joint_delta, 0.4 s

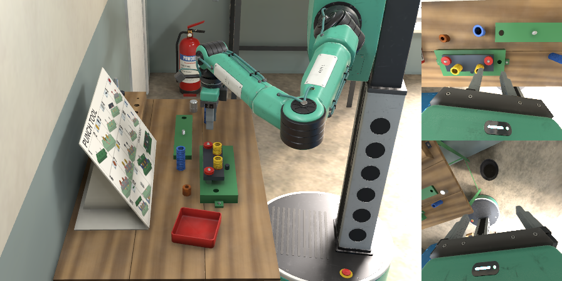R joints 113 54 -92 118 -71 98 -115, 477 -241 336, 0 0 -100, 0 -100 0, 110. L joints 47 75 -50 130 82 -95 50, 413 360 145, 0 0 -100, -2 -100 0, 40. Torso joints 652. Base. Camera 233 1751 962, 11 -84 -53, -99 -14 2

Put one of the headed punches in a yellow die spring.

R500501500502500500501500 L603315432423469416424500 B500500500
